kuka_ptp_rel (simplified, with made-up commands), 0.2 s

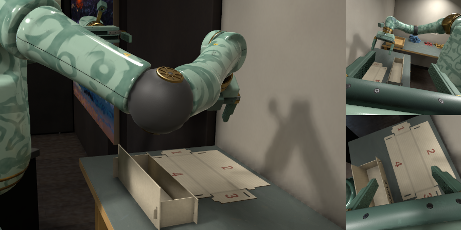R joints 42 60 -36 107 -115 83 -58, 481 -256 1040, 26 55 -79, 91 -42 1, 110. L joints 52 41 -37 95 -69 87 -94, 440 99 1198, -24 -97 -8, -97 24 -3, 110. Torso joints 396. Base. Camera -182 -972 1275, 61 76 -23, 78 -62 3

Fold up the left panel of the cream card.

L: PTP_REL {A1 0.01, A2 -0.01, A3 -0.01, A4 -0.06, A5 0.00, A6 0.03, A7 -0.03}
SET_base({forward 18.0, left -9.2, turn_left -0.52})
